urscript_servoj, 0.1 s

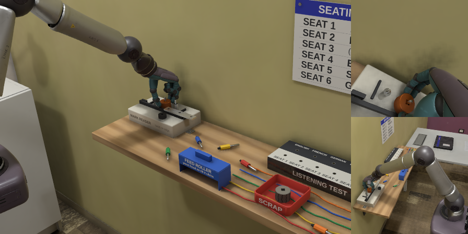R joints -14 36 -16 91 20 17 -13, 660 27 72, 1 -1 -100, 100 -2 1, 33, tips 15 22 124, 24 70 125, 6 70 125, -10 43 56, -22 42 51. Torso joints 645. Base. Camera -115 -1101 701, 52 72 -45, 79 -61 -8
servoj([-0.2389, 0.6281, -0.2836, 1.5928, 0.3536, 0.2989, -0.2210])
rq_move(168)
set_thumb([0.015, 0.022, 0.124])
set_index([0.024, 0.070, 0.125])
set_middle([0.006, 0.070, 0.125])
set_ring([-0.010, 0.043, 0.056])
set_little([-0.022, 0.042, 0.051])
set_torso([0.645])
set_base([0.000, 0.000, 0.0000])

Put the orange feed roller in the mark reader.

servoj([-0.2394, 0.6277, -0.2836, 1.5934, 0.3537, 0.2981, -0.2210])
rq_move(148)
set_thumb([0.015, 0.019, 0.124])
set_index([0.024, 0.074, 0.125])
set_middle([0.006, 0.073, 0.125])
set_little([-0.021, 0.041, 0.052])
